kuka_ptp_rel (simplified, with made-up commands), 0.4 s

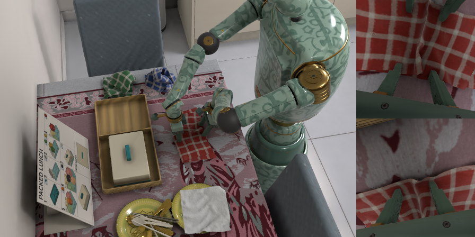R joints 79 -13 -124 36 -91 73 27, 504 28 22, -9 1 -100, 1 -100 -1, 50. L joints 80 7 -125 102 64 -81 141, 388 21 23, 37 1 -93, 2 -100 0, 50. Torso joints 348. Base. Camera 697 1174 1629, -10 -61 -79, -98 19 -1

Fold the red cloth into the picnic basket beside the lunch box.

R: PTP_REL {A1 -0.62, A2 -0.26, A3 -0.06, A4 -0.98, A5 0.02, A6 -0.11, A7 -0.50}
L: PTP_REL {A1 -0.94, A2 0.23, A3 0.47, A4 -0.61, A5 -0.45, A6 -0.27, A7 -0.53}
